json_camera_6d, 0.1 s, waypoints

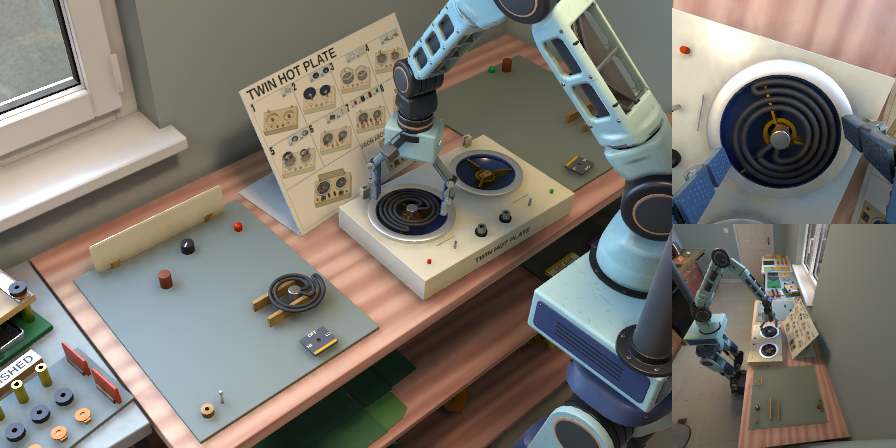R 143 -44 1538, 1 75 66, -93 -23 28, 125. Base. Camera 1085, -1 -75 -67
{"arm": {"position": [0.143, -0.044, 1.538], "rotation": [-0.367, 0.622, -0.692, -0.930, -0.235, 0.282], "gripper": 0.125}, "base": [0.000, 0.000, 0.000]}

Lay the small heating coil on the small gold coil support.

{"arm": {"position": [0.093, -0.025, 1.488], "rotation": [-0.367, 0.625, -0.689, -0.930, -0.238, 0.280], "gripper": 0.125}, "base": [0.000, 0.001, 0.000]}
